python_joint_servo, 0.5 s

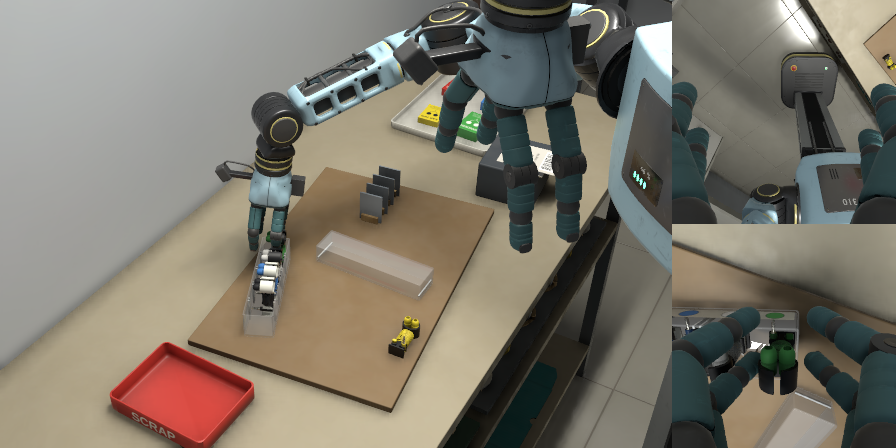R joints 44 67 -61 73 79 -65 116, 489 -487 67, 13 3 -99, -40 -91 -8, 30, tips 19 -23 132, 19 23 131, -19 23 131, -19 -23 132. L joints 156 10 -147 47 -23 115 -72, 462 196 634, 0 0 -100, 0 -100 0, 112, tips 19 66 131, 19 -66 131, -19 -66 131, -19 66 131. Torso joints 778. Base. Camera 766 705 1040, -25 -75 -61, -95 32 0
right.servo_j([0.774, 1.177, -1.058, 1.277, 1.386, -1.134, 2.032])
right.gripper.move(0.030)
right.move_thumb(0.019, -0.023, 0.132)
right.move_index(0.019, 0.023, 0.131)
right.move_middle(-0.019, 0.023, 0.131)
right.move_ring(-0.019, -0.023, 0.132)
left.servo_j([2.719, 0.178, -2.558, 0.829, -0.409, 2.002, -1.257])
left.gripper.move(0.112)
left.move_thumb(0.019, 0.066, 0.131)
left.move_index(0.019, -0.066, 0.131)
left.move_middle(-0.019, -0.066, 0.131)
left.move_ring(-0.019, 0.066, 0.131)
torso.move(0.778)
base.move(0.000, 0.000, 0.000)

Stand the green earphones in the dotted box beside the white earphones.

right.servo_j([0.796, 1.216, -1.040, 1.331, 1.396, -1.183, 2.040])
right.gripper.move(0.031)
right.move_thumb(0.019, -0.024, 0.132)
right.move_index(0.019, 0.024, 0.131)
right.move_middle(-0.019, 0.024, 0.131)
right.move_ring(-0.019, -0.023, 0.131)
left.servo_j([2.720, 0.179, -2.558, 0.830, -0.409, 2.001, -1.257])
